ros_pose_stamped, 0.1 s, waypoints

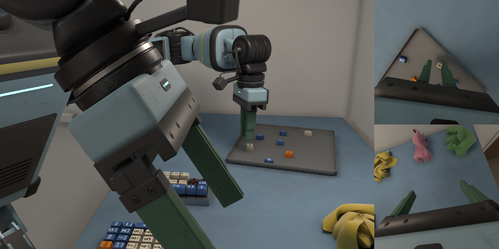R 690 -207 209, 52 22 -83, 39 -92 0, 110. L 424 467 51, 0 -1 -100, -69 73 -1, 25. Base. Camera 805 -443 363, -50 82 -28, 85 52 1
right_pose: {position: {x: 0.6902, y: -0.2072, z: 0.2094}, orientation: {x: -0.936, y: -0.190, z: -0.290, w: 0.056}}
right_gripper: {position: 0.1100}
left_pose: {position: {x: 0.4242, y: 0.4666, z: 0.0509}, orientation: {x: 0.370, y: -0.929, z: 0.004, w: 0.001}}
left_gripper: {position: 0.0250}
base: {forward: 0.0000, left: 0.0000, turn_left: 0.000}

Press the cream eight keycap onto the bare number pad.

right_pose: {position: {x: 0.6906, y: -0.2076, z: 0.2091}, orientation: {x: -0.936, y: -0.192, z: -0.289, w: 0.059}}
left_pose: {position: {x: 0.4257, y: 0.4837, z: 0.0409}, orientation: {x: 0.278, y: -0.960, z: 0.001, w: 0.000}}
base: {forward: -0.0006, left: -0.0001, turn_left: 0.000}
